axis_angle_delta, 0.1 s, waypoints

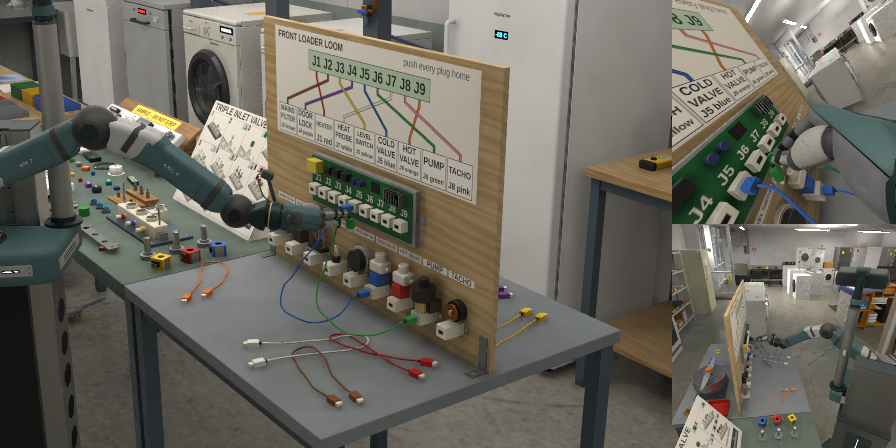R 78 839 257, -55 82 -16, 83 55 0, 0, tips 15 40 125, 18 50 125, 6 45 63. Base. Camera 2246 825 995, -94 0 -33, 0 100 -1

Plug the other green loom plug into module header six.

position: 0.0 0.1 0.0; rotation: -0.02 0.11 0.99 0.2; thumb: 0.1 1.2 -0.4; index: 0.1 -0.9 -0.3; middle: 0.0 0.0 0.1
base: 0.0 0.0 0.0
